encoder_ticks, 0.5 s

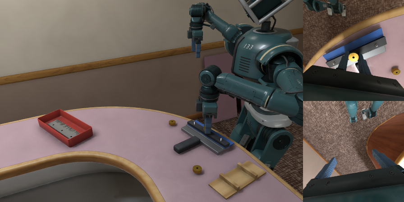R joints 128 52 -95 126 -56 96 -105, 304 -178 177, 0 0 -100, 0 100 0, 110. L joints 78 80 -68 120 -87 99 -147, 361 351 46, 0 -1 -100, 14 99 -1, 28. Torso joints 473. Base. Camera 584 1175 590, -2 -89 -45, -100 5 -5
3509,2639,969,3484,1413,3146,857,110,2930,2954,1273,3419,1062,3176,370,28,473,0,0,2048

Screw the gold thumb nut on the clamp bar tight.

3509,2639,969,3485,1413,3146,857,110,2925,2953,1279,3419,1061,3178,249,40,473,0,0,2048
